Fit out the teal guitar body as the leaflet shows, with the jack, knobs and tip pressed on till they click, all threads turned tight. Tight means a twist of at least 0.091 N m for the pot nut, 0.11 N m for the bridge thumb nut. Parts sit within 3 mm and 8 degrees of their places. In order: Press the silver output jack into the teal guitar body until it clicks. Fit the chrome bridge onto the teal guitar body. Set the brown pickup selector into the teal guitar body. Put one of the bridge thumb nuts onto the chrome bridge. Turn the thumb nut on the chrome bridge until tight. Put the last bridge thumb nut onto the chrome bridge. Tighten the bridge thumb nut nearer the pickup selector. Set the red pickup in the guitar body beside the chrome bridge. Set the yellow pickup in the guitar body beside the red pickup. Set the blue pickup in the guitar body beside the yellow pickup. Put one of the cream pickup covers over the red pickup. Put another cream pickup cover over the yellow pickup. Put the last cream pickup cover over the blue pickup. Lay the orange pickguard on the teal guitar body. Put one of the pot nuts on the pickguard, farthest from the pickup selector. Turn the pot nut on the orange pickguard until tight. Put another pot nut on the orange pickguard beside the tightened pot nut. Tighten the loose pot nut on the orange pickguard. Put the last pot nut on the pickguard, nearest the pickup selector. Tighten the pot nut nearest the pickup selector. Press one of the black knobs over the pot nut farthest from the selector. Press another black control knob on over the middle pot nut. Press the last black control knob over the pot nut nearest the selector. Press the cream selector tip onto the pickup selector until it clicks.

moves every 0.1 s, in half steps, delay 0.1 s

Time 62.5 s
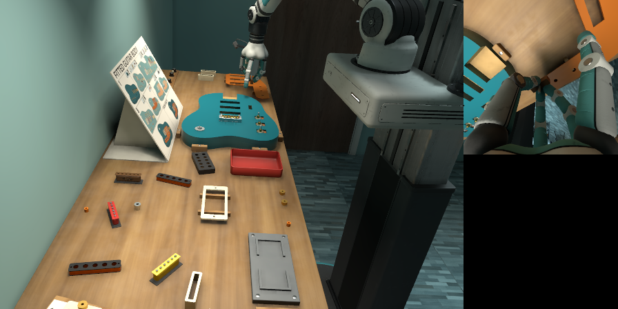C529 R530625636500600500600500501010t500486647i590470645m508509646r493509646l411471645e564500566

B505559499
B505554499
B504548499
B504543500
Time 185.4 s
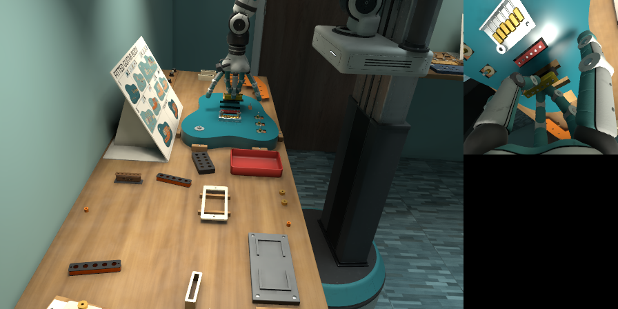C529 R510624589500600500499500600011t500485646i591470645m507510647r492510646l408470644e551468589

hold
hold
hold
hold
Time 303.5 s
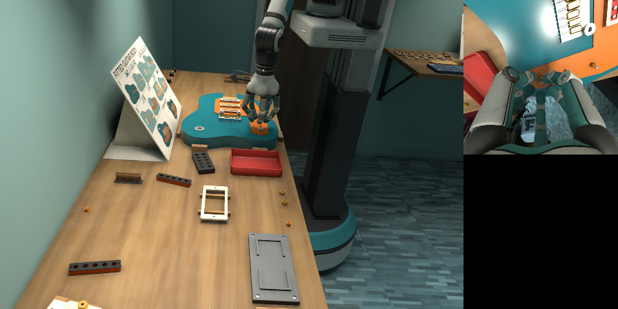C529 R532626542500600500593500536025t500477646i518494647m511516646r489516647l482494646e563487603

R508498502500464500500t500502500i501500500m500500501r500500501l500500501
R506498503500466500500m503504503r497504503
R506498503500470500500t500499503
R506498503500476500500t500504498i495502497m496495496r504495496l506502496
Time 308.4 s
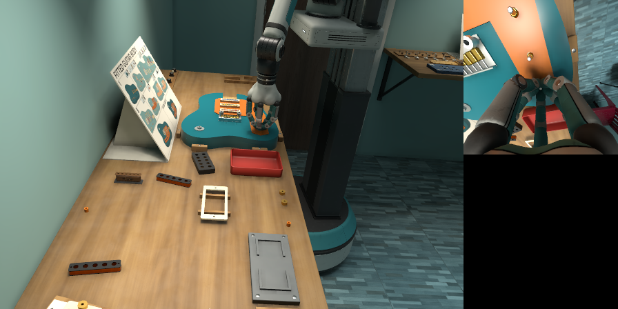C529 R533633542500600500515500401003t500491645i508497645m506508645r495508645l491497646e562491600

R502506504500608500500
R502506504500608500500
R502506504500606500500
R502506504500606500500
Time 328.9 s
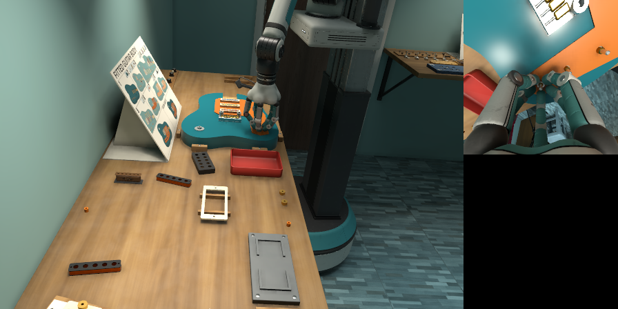C529 R533633542500600500599500514020t500482646i516495647m510514647r490515647l483495647e562491601

R503498501500394500500
R502498504500404500500
R502498504500442500500
hold
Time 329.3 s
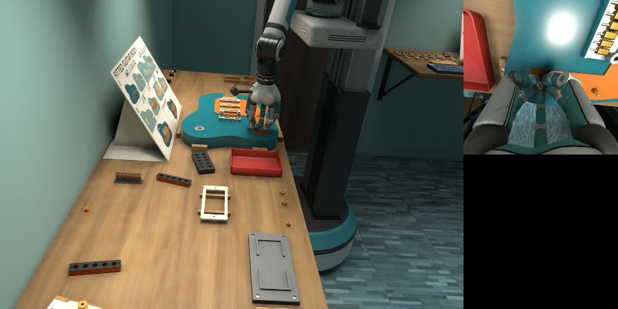C529 R533633542500600500566500575020t500482646i516495647m510514647r490515647l483495647e562491601

R501498502498498501500
hold
hold
Rt500502500i498501500m499498500r501498500l502500500
R501500502t500505500i495502500m497496500r503495500l505501500
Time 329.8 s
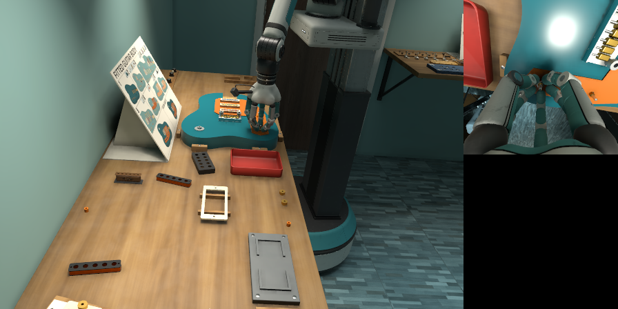C529 R533633542500600500564500577019t500483647i516495647m510514647r490514647l484495647e562491601

Rm497496500
R501500502t500505500i495502500m497496500r503495500l505502500
R501500502t500505500i495501500m497495500r504495499l505502500
R501502502500506500500t500505500i494502500m497495500r500499499l505502500
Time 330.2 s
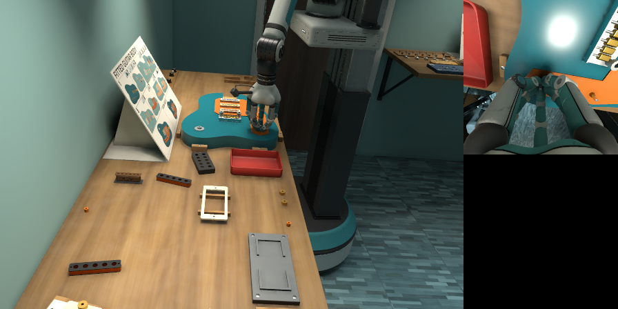C529 R533633542500600500564500577010t500488647i512496647m508510647r492511648l488496647e562491601

R501502502500542500500t500506500i493502501m499499499l501500499
R501504502500582500500t500503498i495502497m497495497r504494497l505501497
R504504503500604500500t500506496i491503493m494491494r507490495l510502494
R505506504499608498500t500506495m494491494
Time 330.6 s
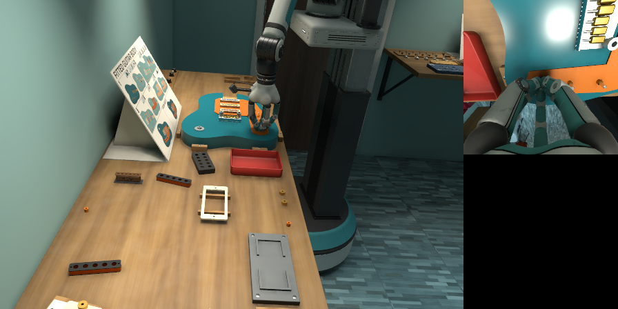C529 R533633542499600500588501547007t500490648i510497649m507510648r494510647l489497647e562491600

R502504504500608500500t500507496i490502494m493492495r506490495l510503495
R499504503500608500500i491504495m493492495r505490495l510503495
R499504503500608500500t500507496i490505493m491492493r506489493l511503494
R499504503500608500500t500508495i488507492m490491492r505488492l512503493
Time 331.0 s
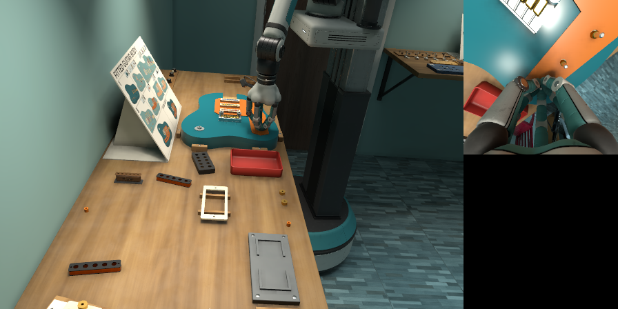C529 R533633542500600500592500462003t500491646i508496647m507506647r497508647l492498646e562491600

R499504503500606500500
R501504502500606500500
R501504502500608500500t500508496i488508492m488491492r505487492l512502493
R501504502500608500500
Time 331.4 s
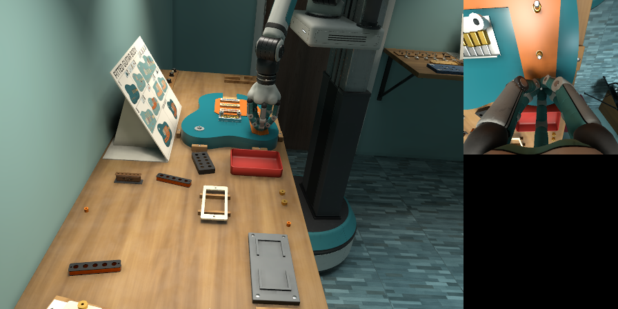C529 R533633542500600500539500408003t500491646i508496647m507506647r497508647l492498646e562491600

R501504502500608500500
R501504502500608500500i489510492r504486492
R501504502500608500500
R501504502500608500500
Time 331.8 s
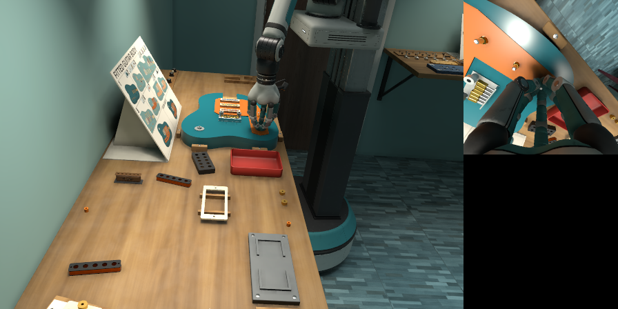C529 R533633542500600500463500407002t500491647i508496647m507506647r496508647l492498646e562491600

R501504502500608500500l513502492
R501504502500608500500
R501504502500608500500t501508495i490511492l513501492
R501504502500608500500
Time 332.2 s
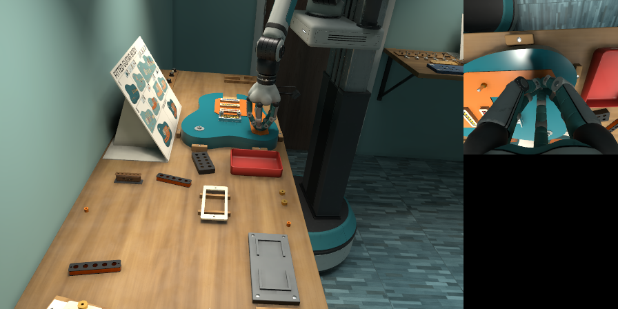C529 R533633542500600500408500460002t500491647i508496647m507506647r496508647l492497647e562491600

R501504502500608500500
R499504503498608501500
R499504503498608501500
R501504502499608498500
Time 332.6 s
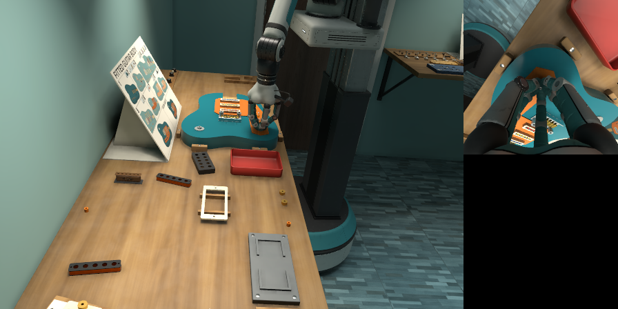C529 R533633542499600500407499536002t500491647i509498647m505507647r496507647l491498647e562491600

R501504502499608498500t501509495i490510493m492490492l515500492
R501504502500608500500t501509495i487503492l515499492
R501504502498606501500
R501504502498606501500
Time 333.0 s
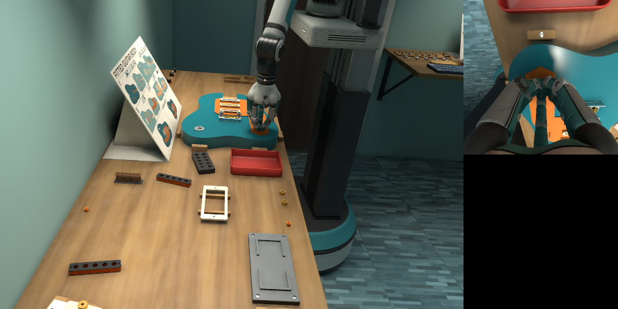C529 R533633542500600500459500591002t500491647i508497647m505506646r496507647l490499647e562491600

R501504502500608500500t501509495i487505492l516497491
R500504500500600500500
R500504500498562501500t501509495i488507492m489492493r504486492l517495491
Ri487506492m491491492r506488492l514502492
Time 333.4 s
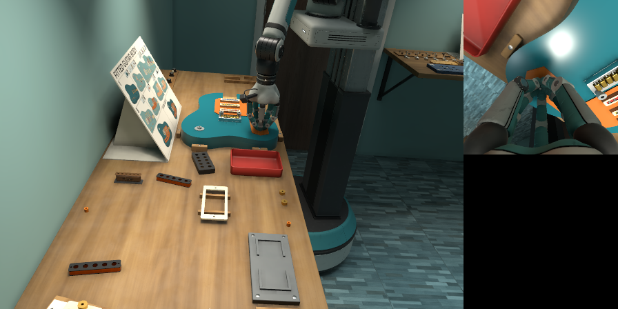C529 R533633542500600500521500598002t500491647i508495647m507505646r497508647l491499647e562491600

hold
hold
R500500500t500507497i491504495m493493495r504491495l510502495
R501494502500494500500t500502499i497501498m498498498r501497498l503500498
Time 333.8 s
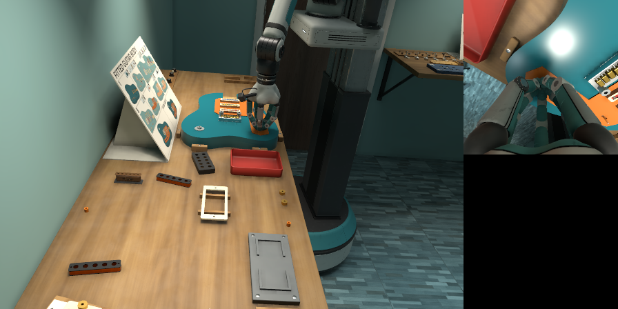C529 R533633542500600500523500597002t500491647i508496647m507506647r497509647l491500647e562491601

R501494502500458500500t500499500i501500500m501500500r499500500l500499500
R501496502500418500500l499499500
R501496502500398500500t500499500i501499500m501501500r499501500l499499500
R501496502500394500500t500499499
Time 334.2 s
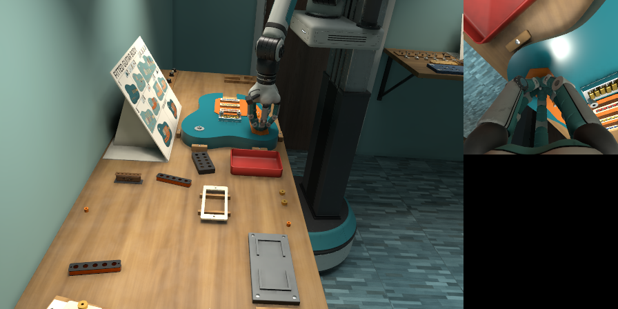C529 R533633542500600500483500599006t500489647i510495647m508507647r496510647l489499647e562491601

R501498502500394500500t500497499i502499499m502502499r498503499l497498499
R501498502500394500500t500494499i505498499m503505499r495505499l493496499
R502500504500394500500i505499499m502505500r495504500l494496500
R502498504500394500500t500497500m501505500l496498500
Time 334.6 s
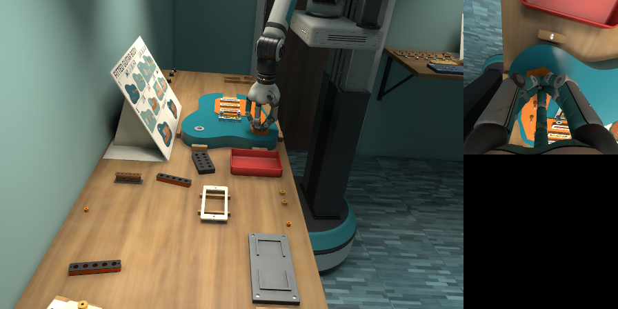C529 R533632542500600500413499550016t500483646i514494647m510511646r492513646l484496646e562491601

R502498504500394500500i502501500
R501498502500394500500i501501500r499500500
R501498502500394500500
R501498502500394500500l500499500
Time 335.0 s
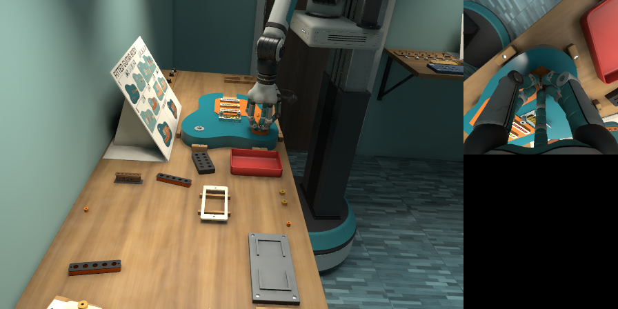C529 R533633542500600500403500475019t500482647i516495646m510514646r490514647l483495646e562491601

R501498502500394500500
R501498502500394500500
R501498502500394500500
R502498504500394500500
